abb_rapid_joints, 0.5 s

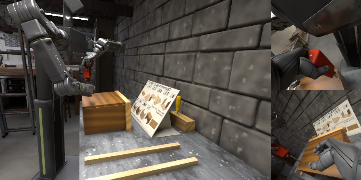R joints -51 108 -12 105 21 62 111, 282 -279 249, -47 85 -22, 88 45 -13, 30, tips 12 18 104, 18 61 105, 3 61 106, -10 62 102, -23 63 92. L joints 89 15 -91 123 112 -58 -34, 220 -78 339, -6 3 -100, 73 69 -2, 29, tips 37 -19 101, 16 -65 104, 4 -55 103, -9 -36 47, -18 -35 42. Torso joints 840. Base. Camera 605 -1073 406, -6 98 -19, 100 7 5
T_ROB_R: MoveAbsJ [-51.1,108.4,-12.2,105.5,21.2,61.9,111.0], vmax, fine, tool0;
T_ROB_R: g_MoveTo 29.7;
T_ROB_R: Set_thumb [12.4,18.3,104.5];
T_ROB_R: Set_index [17.8,60.5,105.3];
T_ROB_R: Set_middle [3.2,60.6,105.6];
T_ROB_R: Set_ring [-10.5,61.6,102.1];
T_ROB_R: Set_little [-23.0,63.2,91.7];
T_ROB_L: MoveAbsJ [89.1,14.7,-90.8,123.4,111.8,-58.0,-33.6], vmax, fine, tool0;
T_ROB_L: g_MoveTo 28.6;
T_ROB_L: Set_thumb [37.3,-18.9,101.3];
T_ROB_L: Set_index [16.0,-65.0,104.4];
T_ROB_L: Set_middle [4.1,-55.3,103.0];
T_ROB_L: Set_ring [-8.9,-36.0,46.9];
T_ROB_L: Set_little [-18.2,-34.7,42.5];
Set_torso [839.9];
Set_base [0.0,0.0,0.0];

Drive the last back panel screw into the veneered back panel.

T_ROB_R: MoveAbsJ [-51.1,108.4,-12.1,105.4,21.2,62.1,111.1], vmax, fine, tool0;
T_ROB_R: Set_thumb [12.5,18.2,104.5];
T_ROB_R: Set_index [17.4,61.2,105.6];
T_ROB_R: Set_middle [3.4,61.3,105.7];
T_ROB_R: Set_ring [-10.5,61.5,102.2];
T_ROB_L: MoveAbsJ [87.9,15.1,-91.6,123.5,110.4,-57.3,-35.5], vmax, fine, tool0;
T_ROB_L: g_MoveTo 13.1;
T_ROB_L: Set_thumb [18.6,-48.3,92.3];
T_ROB_L: Set_index [17.0,-49.5,102.3];
T_ROB_L: Set_middle [3.9,-47.9,100.2];
T_ROB_L: Set_ring [-9.0,-36.2,46.7];
T_ROB_L: Set_little [-17.8,-34.7,42.6];
